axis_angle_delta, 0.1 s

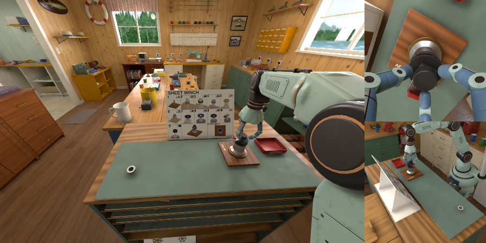R 500 -104 145, 1 0 -100, -100 2 -1, 42, tips 0 -29 147, 25 14 147, -25 14 146. Base. Head -2 34. Camera 70 207 523, 82 -3 -57, -4 -100 0

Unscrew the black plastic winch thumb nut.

position: 0.0 0.0 0.0; rotation: 0.27 -0.06 0.96 0.2; gripper: 2.7; thumb: 0.0 0.7 0.0; index: -0.5 -0.3 0.0; middle: 0.5 -0.3 0.0
base: 0.0 0.0 0.0
